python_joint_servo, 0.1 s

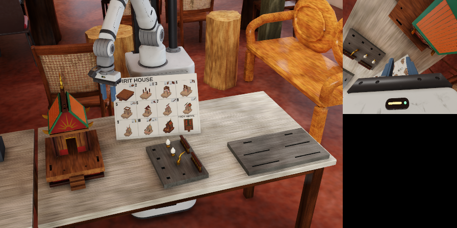R joints 32 28 101 0 50 7, 516 -284 303, 1 -1 -100, -63 -78 0, 34. Torso joints 608. Base. Camera 1997 -365 1105, -83 20 -52, 24 97 -2
arm.servo_j([0.556, 0.493, 1.764, -0.005, 0.864, 0.124])
arm.gripper.move(0.034)
torso.move(0.608)
base.move(0.000, 0.000, 0.000)

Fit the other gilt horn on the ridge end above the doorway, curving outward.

arm.servo_j([0.468, 0.543, 1.767, 0.001, 0.811, 0.329])
base.move(0.000, 0.000, -0.001)
